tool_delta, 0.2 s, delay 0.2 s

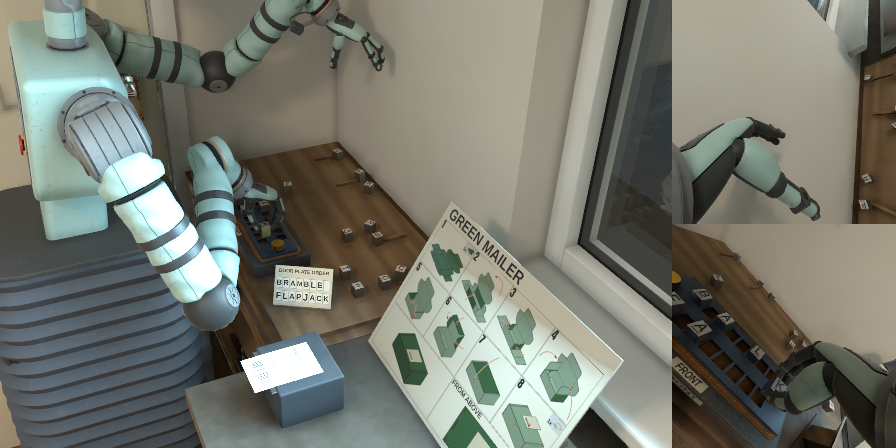R -146 839 1281, 1 100 1, 91 -1 41, 14, tips 13 26 104, 20 53 105, 6 52 105. L 41 598 1529, 11 98 18, -97 7 21, 81, tips 12 10 103, 20 -89 104, 5 -89 105. Base. Camera 933, 0 55 84, 100 0 0

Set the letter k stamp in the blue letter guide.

R500493512501499503486t502516495i499493497m499491496 L500499501t500500500i500500500m500499500 B500500500
